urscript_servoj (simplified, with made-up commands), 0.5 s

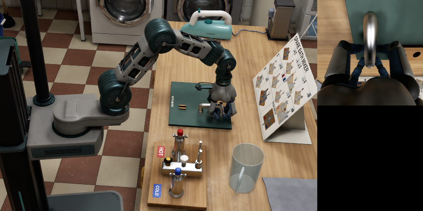R joints 2 -9 31 94 2 52 -29, 661 36 42, 6 -1 -100, 83 56 5, 35, tips 0 -28 156, 26 0 156, 0 26 156, -28 0 156. Torso joints 579. Base. Camera 187 -1316 1221, 12 77 -63, 99 -13 3
servoj([0.0428, -0.1582, 0.5405, 1.6371, 0.0301, 0.9031, -0.5020])
rq_move(199)
set_thumb([0.000, -0.028, 0.156])
set_index([0.026, 0.000, 0.156])
set_middle([0.000, 0.026, 0.156])
set_ring([-0.028, 0.000, 0.156])
set_torso([0.579])
set_base([0.000, 0.000, 0.0000])

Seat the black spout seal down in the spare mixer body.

servoj([0.0591, -0.1580, 0.3419, 1.6540, 0.0265, 1.0308, -0.5179])
rq_move(215)
set_thumb([0.000, -0.023, 0.157])
set_index([0.022, 0.000, 0.158])
set_middle([0.000, 0.021, 0.158])
set_ring([-0.021, 0.000, 0.158])
set_base([0.000, 0.000, 0.0004])
